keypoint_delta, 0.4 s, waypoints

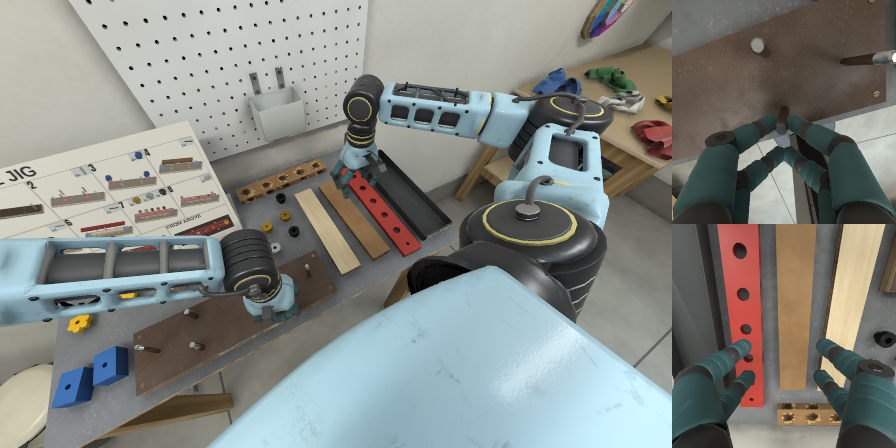R 52 456 441, 0 100 0, -86 0 -51, 63, tips 19 -40 131, 19 40 131, -19 40 131, -19 -39 131. L -116 509 137, 0 100 0, 98 0 18, 5, tips 19 9 131, 19 -13 131, -19 -5 130, -19 5 130. Base. Camera 577, 0 82 57, 100 0 0

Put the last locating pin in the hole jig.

R500500500504500502496500498t500500500i500500500m500500500r500500500 L500506500495501500505501502t500483491i500527485m500522487r500479487 B500500500
